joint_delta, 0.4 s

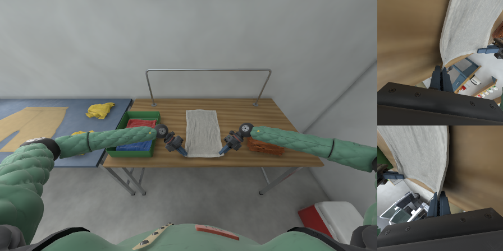R joints 53 60 -83 109 -65 60 21, 565 -209 32, -35 66 -66, 0 -71 -71, 3. L joints 55 45 -87 110 -75 52 39, 561 23 31, -34 -67 -66, 1 -71 71, 3. Torso joints 771. Base. Head 0 46. Camera 143 -2 730, 69 0 -72, 0 -100 0

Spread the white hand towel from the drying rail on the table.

R499501500501498497499523 L500500500499500501500523 B500500500
